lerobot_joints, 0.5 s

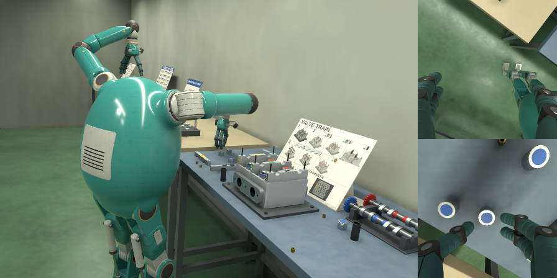R joints 92 36 -79 75 92 -83 -132, 526 -70 919, -1 0 -100, -98 -17 1, 38, tips 0 -28 146, 12 27 146, -12 27 146. L joints 146 100 -106 95 -62 115 -65, 337 429 1256, 0 0 -100, 0 -100 0, 126, tips 0 75 145, 12 -74 147, -12 -74 147. Torso joints 483. Base. Camera -1003 -1058 1400, 79 56 -24, 59 -81 7
{"right_j1.pos": 91.8, "right_j2.pos": 35.8, "right_j3.pos": -79.0, "right_j4.pos": 75.1, "right_j5.pos": 91.6, "right_j6.pos": -83.2, "right_j7.pos": -132.2, "right_grip.pos": 30, "right_thumb_x.pos": 0.0, "right_thumb_y.pos": -28.1, "right_thumb_z.pos": 145.6, "right_index_x.pos": 11.5, "right_index_y.pos": 26.7, "right_index_z.pos": 146.4, "right_middle_x.pos": -11.5, "right_middle_y.pos": 27.0, "right_middle_z.pos": 146.4, "left_j1.pos": 146.5, "left_j2.pos": 99.5, "left_j3.pos": -106.4, "left_j4.pos": 94.6, "left_j5.pos": -62.2, "left_j6.pos": 115.2, "left_j7.pos": -64.9, "left_grip.pos": 100, "left_thumb_x.pos": 0.0, "left_thumb_y.pos": 75.1, "left_thumb_z.pos": 145.4, "left_index_x.pos": 11.5, "left_index_y.pos": -74.1, "left_index_z.pos": 146.5, "left_middle_x.pos": -11.5, "left_middle_y.pos": -74.1, "left_middle_z.pos": 146.5, "t1.pos": 483.3, "forward.pos": 0.0, "left.pos": 0.0, "turn_left.pos": 0.0}

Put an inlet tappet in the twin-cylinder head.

{"right_j1.pos": 89.5, "right_j2.pos": 34.8, "right_j3.pos": -79.8, "right_j4.pos": 74.2, "right_j5.pos": 89.3, "right_j6.pos": -80.9, "right_j7.pos": -132.5, "right_grip.pos": 30, "right_thumb_x.pos": 0.0, "right_thumb_y.pos": -28.4, "right_thumb_z.pos": 145.9, "right_index_x.pos": 11.5, "right_index_y.pos": 27.0, "right_index_z.pos": 146.5, "right_middle_x.pos": -11.5, "right_middle_y.pos": 27.6, "right_middle_z.pos": 146.6, "left_j1.pos": 146.5, "left_j2.pos": 99.5, "left_j3.pos": -106.4, "left_j4.pos": 94.6, "left_j5.pos": -62.2, "left_j6.pos": 115.2, "left_j7.pos": -64.9, "left_grip.pos": 100, "left_thumb_x.pos": 0.0, "left_thumb_y.pos": 75.1, "left_thumb_z.pos": 145.4, "left_index_x.pos": 11.5, "left_index_y.pos": -74.1, "left_index_z.pos": 146.5, "left_middle_x.pos": -11.5, "left_middle_y.pos": -74.1, "left_middle_z.pos": 146.5, "t1.pos": 483.3, "forward.pos": 0.0, "left.pos": 0.0, "turn_left.pos": 0.0}
